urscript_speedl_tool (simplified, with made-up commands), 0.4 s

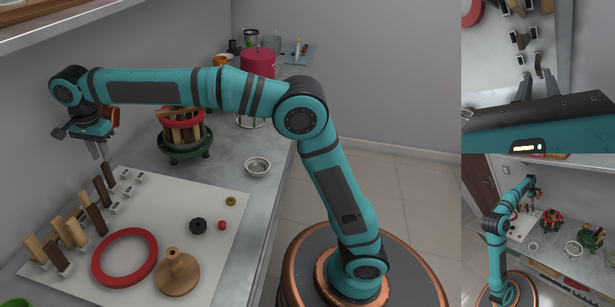R -394 526 657, 0 100 0, -97 0 26, 25. Base. Camera 1499, -1 62 78, 100 2 0

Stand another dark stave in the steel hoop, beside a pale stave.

speedl(in_tool([0.003, 0.001, 0.063, 0.00, 0.00, 0.00]), a=5)
rq_move(196)
set_base([0.000, 0.000, 0.000])
